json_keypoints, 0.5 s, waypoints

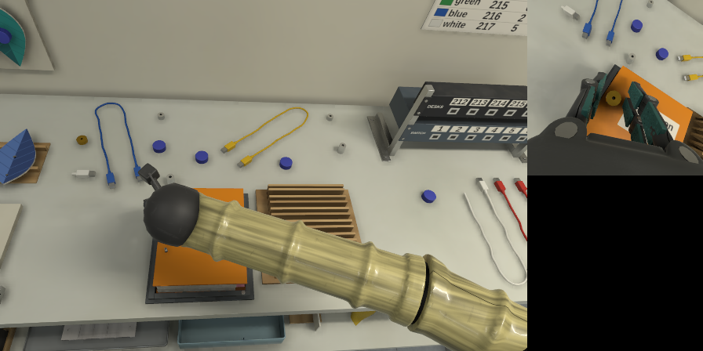R 538 262 885, 30 50 -81, 86 -52 0, 40. Camera 306 -67 1522, 53 29 -80, 60 -79 11
{"arm": {"points": [501.7, 202.7, 982.6, 512.3, 277.9, 885.0, 563.6, 247.0, 885.1]}}

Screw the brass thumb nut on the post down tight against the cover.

{"arm": {"points": [537.4, 261.4, 996.5, 512.4, 276.8, 876.4, 563.6, 246.1, 876.6]}}
